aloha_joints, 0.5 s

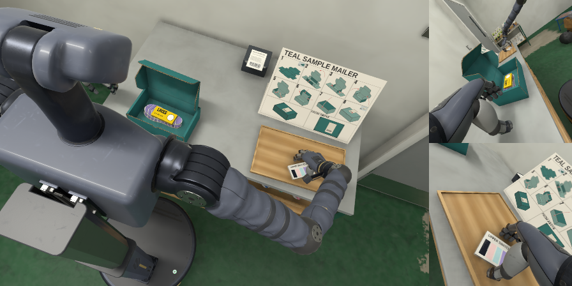R joints -5 59 -2 65 102 -54 -73, 419 -559 843, 0 0 -100, 83 56 1, 77, tips 15 1 124, 21 93 125, 4 92 125, -13 93 122, -28 94 107. L joints -5 56 -5 106 103 -67 -71, 398 271 960, 6 -27 -96, -23 93 -28, 60, tips 15 -9 125, 21 -84 125, 4 -84 125, -13 -85 121, -28 -87 109. Torso joints 817. Base. Camera -129 -268 1856, 46 7 -88, 32 -94 10
[-0.082, 0.970, -0.095, 1.856, 1.798, -1.163, -1.231, 0.63, 0.015, -0.009, 0.125, 0.021, -0.084, 0.125, 0.004, -0.084, 0.125, -0.013, -0.085, 0.121, -0.028, -0.087, 0.109, -0.084, 1.031, -0.040, 1.133, 1.779, -0.948, -1.277, 0.80, 0.015, 0.001, 0.124, 0.021, 0.093, 0.125, 0.004, 0.092, 0.125, -0.013, 0.093, 0.122, -0.028, 0.094, 0.107, 0.817, 0.000, 0.000, 0.000]

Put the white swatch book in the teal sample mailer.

[-0.085, 0.972, -0.093, 1.863, 1.797, -1.161, -1.226, 0.63, 0.015, -0.009, 0.125, 0.021, -0.084, 0.125, 0.004, -0.084, 0.125, -0.012, -0.086, 0.121, -0.027, -0.087, 0.109, -0.081, 1.030, -0.046, 1.131, 1.774, -0.947, -1.274, 0.69, 0.015, 0.006, 0.124, 0.021, 0.088, 0.125, 0.004, 0.087, 0.126, -0.013, 0.088, 0.122, -0.028, 0.090, 0.109, 0.817, 0.000, 0.000, 0.000]
